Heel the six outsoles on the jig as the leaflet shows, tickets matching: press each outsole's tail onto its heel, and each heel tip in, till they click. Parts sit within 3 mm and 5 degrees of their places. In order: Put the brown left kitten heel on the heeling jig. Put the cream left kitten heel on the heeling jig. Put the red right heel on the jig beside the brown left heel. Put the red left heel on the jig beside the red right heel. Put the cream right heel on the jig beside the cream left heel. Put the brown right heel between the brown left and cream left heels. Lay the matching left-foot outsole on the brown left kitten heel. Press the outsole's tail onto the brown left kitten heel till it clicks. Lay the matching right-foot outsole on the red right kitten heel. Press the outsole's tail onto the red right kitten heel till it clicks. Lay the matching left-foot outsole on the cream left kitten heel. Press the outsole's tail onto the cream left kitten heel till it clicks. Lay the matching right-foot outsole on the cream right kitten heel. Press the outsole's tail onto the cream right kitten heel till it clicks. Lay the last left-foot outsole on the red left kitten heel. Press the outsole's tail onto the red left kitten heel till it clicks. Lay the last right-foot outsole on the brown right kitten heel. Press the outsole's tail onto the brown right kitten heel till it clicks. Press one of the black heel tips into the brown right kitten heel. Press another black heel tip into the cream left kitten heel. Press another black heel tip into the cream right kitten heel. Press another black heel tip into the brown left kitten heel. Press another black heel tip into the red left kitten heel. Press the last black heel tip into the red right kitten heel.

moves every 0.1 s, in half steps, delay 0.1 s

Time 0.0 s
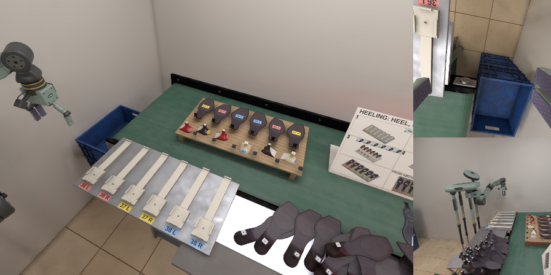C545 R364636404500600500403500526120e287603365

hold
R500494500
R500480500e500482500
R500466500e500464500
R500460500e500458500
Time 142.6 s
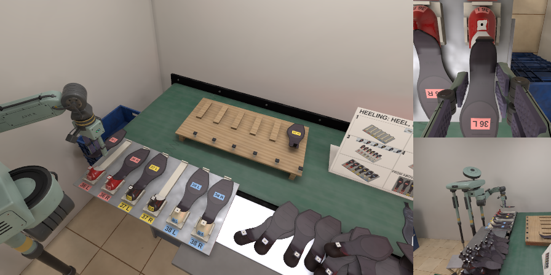C545 R400662392500600500409500542036e320618354

hold
hold
hold
hold
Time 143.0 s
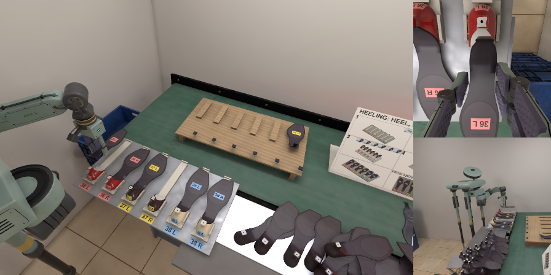C545 R401662393500600500409500542036e320618355

R501528498
R503556497500498500500
R503564497500496500500
R502552499
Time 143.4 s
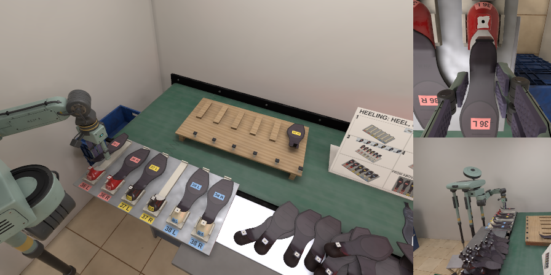C545 R401670392500600499409500541036e320621355

R501528498
hold
R500500500
hold
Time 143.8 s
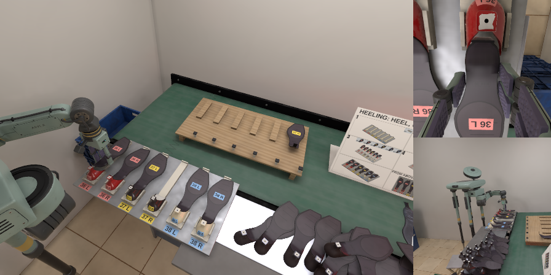C545 R401676392500600500408500540044e319625355

hold
hold
hold
R501500502
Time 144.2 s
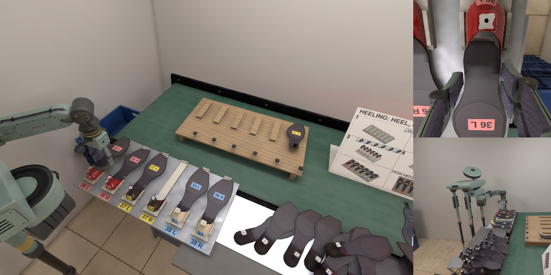C545 R401676392500600500408500540049e319625355

Re500494500
hold
hold
R499504498
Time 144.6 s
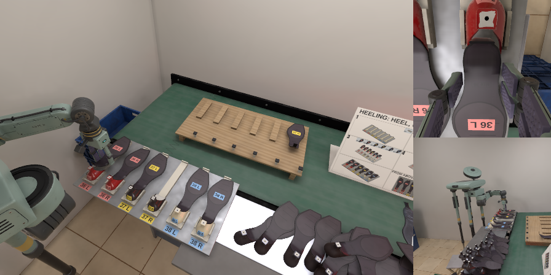C545 R401676392500600500408500540050e319625355

R495506497502502501500
R493508494
R496508493500502500500
R497512495
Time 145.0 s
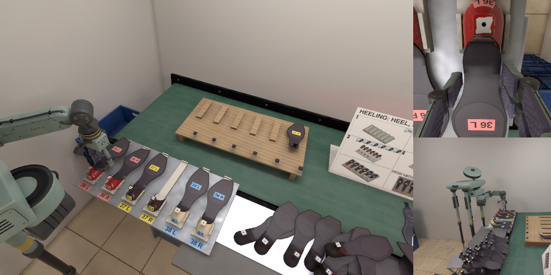C545 R400677391500600500409500541051e319626354

R499514498
R498510499
R498508499
R500504500
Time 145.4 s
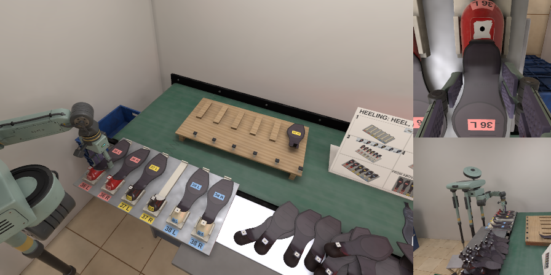C545 R400680391500600500409500541051e318627353

hold
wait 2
R500500500500502500510
hold
hold
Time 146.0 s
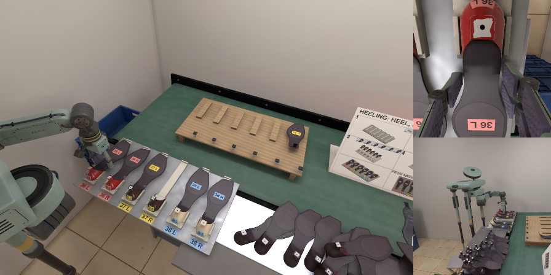C545 R400680391500600500409500542051e318627353

hold
R501498498
R501484498
R501470496500500500460
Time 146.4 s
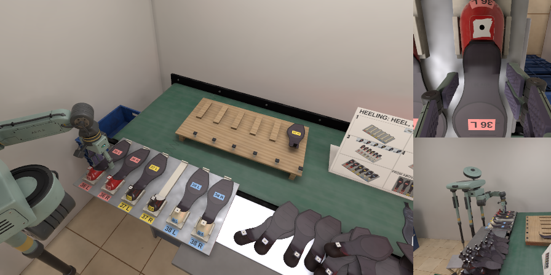C545 R400680391500600500409500542061e318627353

R502478494500500500460
R503494495500500500460
R503500497500500500460
R501500498500500500463
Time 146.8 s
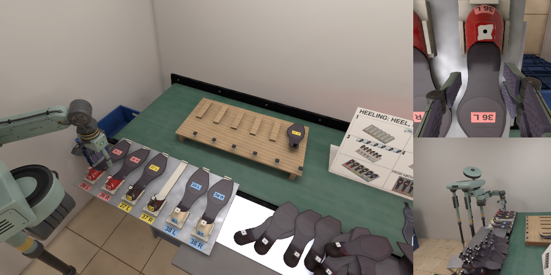C545 R400676390500600500409500542050e318626353

hold
hold
R500504500
R500508500
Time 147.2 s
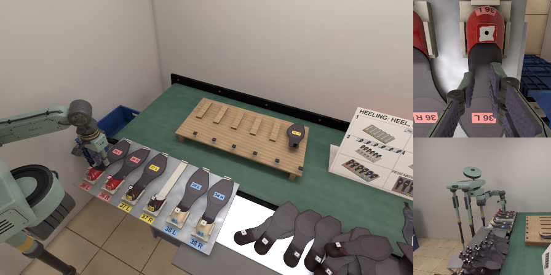C545 R400676389500600500409500542015e318626353

R500514500
R500520500e499502498
R500520500
R502522501
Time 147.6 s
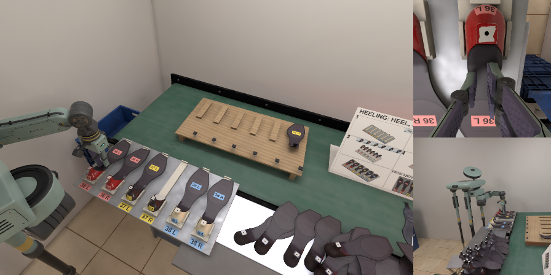C545 R400677389500600500409500542013e318626353

R502522501
hold
hold
R505510497
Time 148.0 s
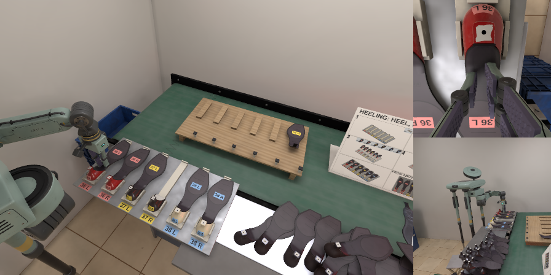C545 R400678390498600500409499542013e318625354

R505498497501500496510
R502472499
R502442499
R515420500501496498500
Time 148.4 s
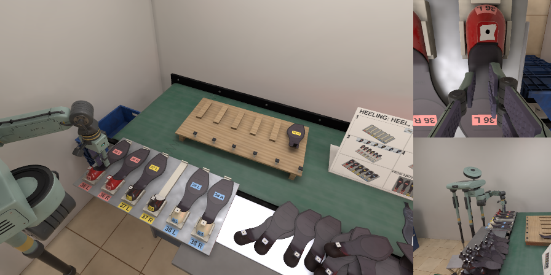C545 R400677389499600500410499543017e319625353

R533410498498490499500e526436527
R563426498496484501500e547424551
R588446496493478502500e566424571
R602470496493474502500e579432576
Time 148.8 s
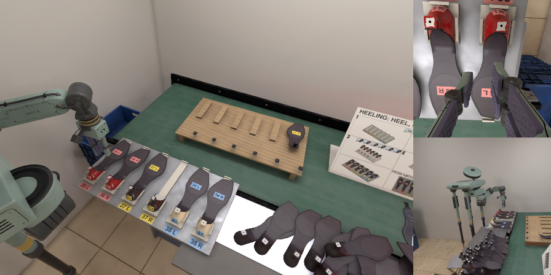C545 R408658389500600499407500536024e324612359

R609482495494472500500e587440572
R611490496494470500500e591468579
R611496494492470500500e592492582
R611500496492472498500e593510578
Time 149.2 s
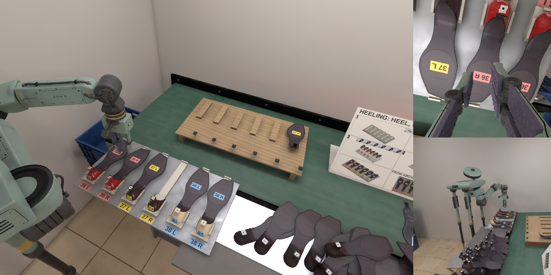C545 R431653388498600494401499516024e343600376

R609500495494472498500e594514568
R609502493494472498500e597508556
R609500495494472498500e596520552
R611500496492470498500
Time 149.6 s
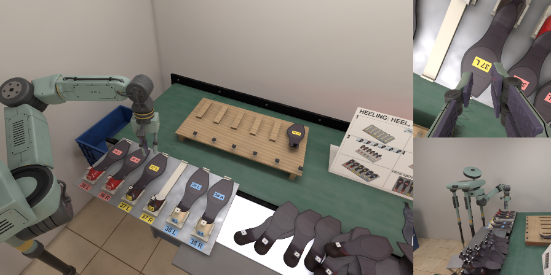C545 R452653387500599489400499497024e365601391

R609502495493472496500
R609500493495472497500
R609500495495472497500e593522522
R609500495495472497500e592528518
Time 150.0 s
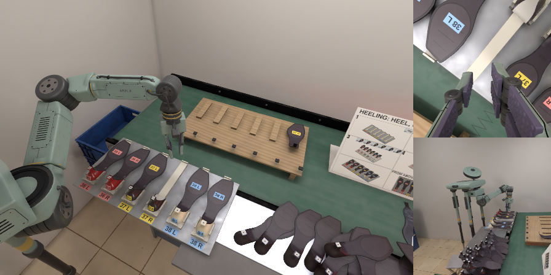C545 R479653385504598483404499473024e387602398

R611502496495470495500e589512507
R611500496495470495500e587502498
R609500495495472495500e584502493
R611500496495470495500e586502487
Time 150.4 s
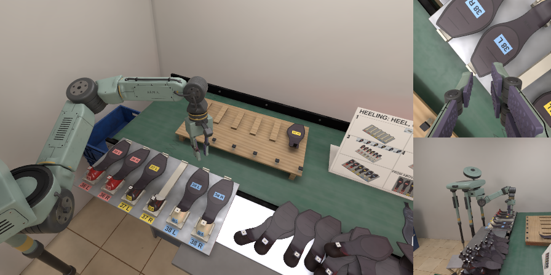C545 R503653384510597480412499453024e407606400

R611500496496470493500e583504484
R611500496496472493500e580504479
R608500497496472493500e581506475
R608500497496470493500e582508470
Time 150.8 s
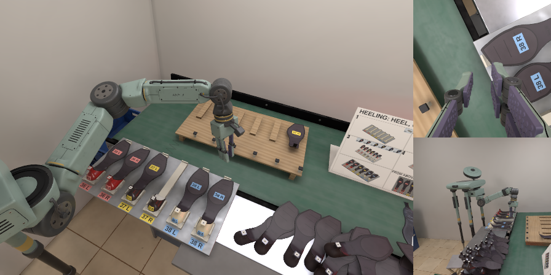C545 R527653383517596478424499435024e427606396

R610502498496470493500e582508463
R608500497498472493500
R610500498498472491500
R610500498498470491500
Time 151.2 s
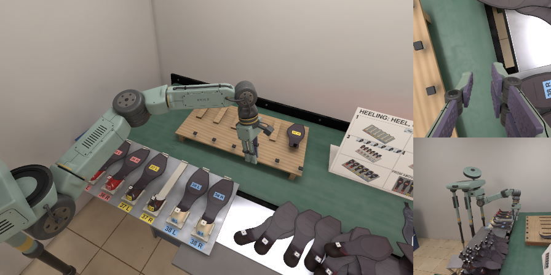C545 R548653382525595479438499422024e446609388

R606500499498472491500
R587500498500478494500
R564500500502482494500
R536502503
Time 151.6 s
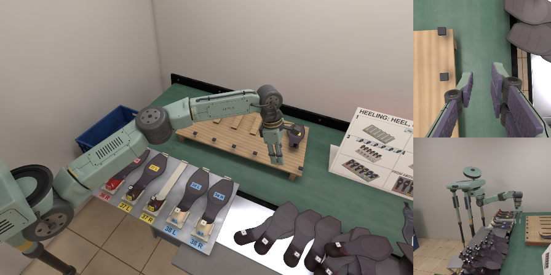C545 R573652380533593482456498410024e466613373

R512502503
hold
hold
B502500500
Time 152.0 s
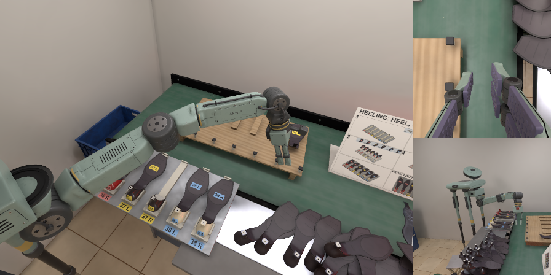C545 R577653380535592485460500408024e470613368

B509503500
B521507500
B535511499
B545515499
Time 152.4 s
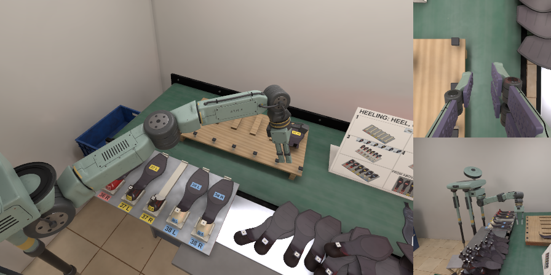C545 R579652384536592485460501408024e471613373

B551517499
B553517499
B550516499
R502502501 B541513499
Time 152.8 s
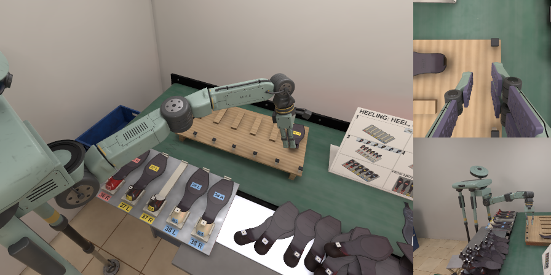C545 R589652405536592485460500408024e481613393

B529509499
B514504500
R499496498500498500500
R499496498
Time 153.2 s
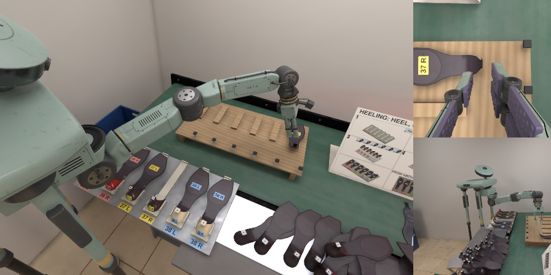C545 R595653418535592484459500409024e488613405

hold
hold
hold
hold
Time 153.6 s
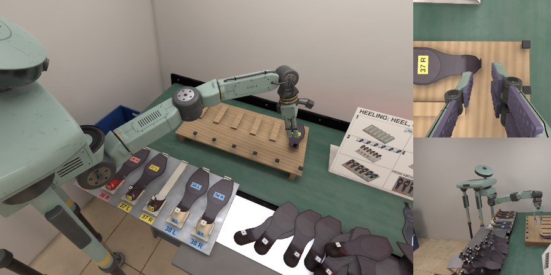C545 R595652417536592485460500408024e487613405

R500502500
R502510499
R505518497
R509528496
R512538495
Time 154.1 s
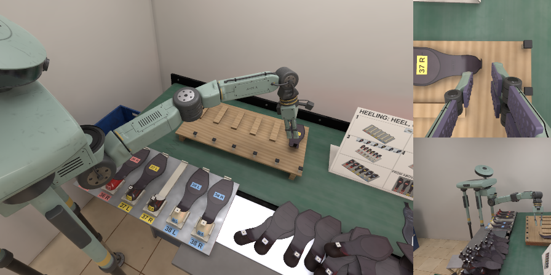C545 R596655417536592485460500408024e487614405

R514544493
R514544493
R514538493
R512530495500502500476
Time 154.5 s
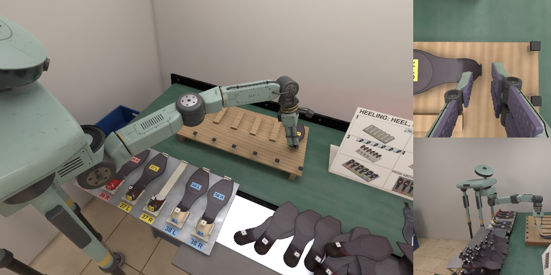C545 R598662416535592484460500408024e490619404

R509520496
R505512497
R502504499
hold
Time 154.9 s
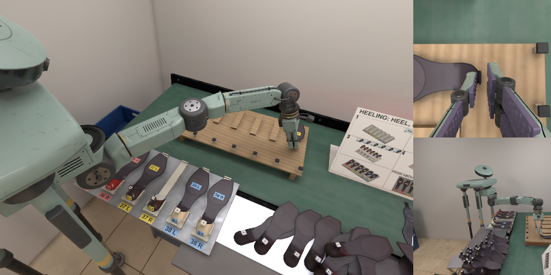C545 R600668415535592484460500409013e492622401

R500500500
hold
hold
hold
